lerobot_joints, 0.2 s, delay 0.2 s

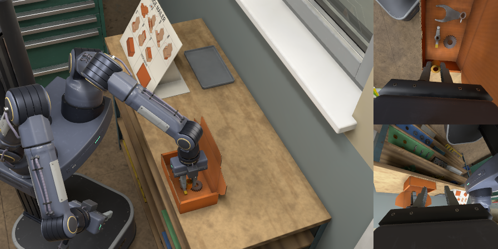R joints -19 35 -58 104 48 82 33, 410 -231 997, -2 71 -71, -100 0 2, 44. L joints -47 69 -55 73 38 61 133, 571 26 928, 6 -5 -100, 69 73 0, 23. Torso joints 542. Base. Camera 942 -772 2210, -29 60 -75, 88 47 3
{"right_j1.pos": -18.8, "right_j2.pos": 35.4, "right_j3.pos": -58.3, "right_j4.pos": 103.5, "right_j5.pos": 48.5, "right_j6.pos": 82.0, "right_j7.pos": 33.5, "right_grip.pos": 40, "left_j1.pos": -47.2, "left_j2.pos": 68.6, "left_j3.pos": -55.4, "left_j4.pos": 72.7, "left_j5.pos": 38.3, "left_j6.pos": 60.8, "left_j7.pos": 132.5, "left_grip.pos": 21, "t1.pos": 541.6, "forward.pos": 0.0, "left.pos": 0.0, "turn_left.pos": 0.0}

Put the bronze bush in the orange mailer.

{"right_j1.pos": -18.8, "right_j2.pos": 35.4, "right_j3.pos": -58.3, "right_j4.pos": 103.5, "right_j5.pos": 48.5, "right_j6.pos": 82.0, "right_j7.pos": 33.5, "right_grip.pos": 40, "left_j1.pos": -46.4, "left_j2.pos": 69.6, "left_j3.pos": -54.7, "left_j4.pos": 73.1, "left_j5.pos": 38.9, "left_j6.pos": 59.1, "left_j7.pos": 131.9, "left_grip.pos": 0, "t1.pos": 541.5, "forward.pos": 0.0, "left.pos": 0.0, "turn_left.pos": 0.0}
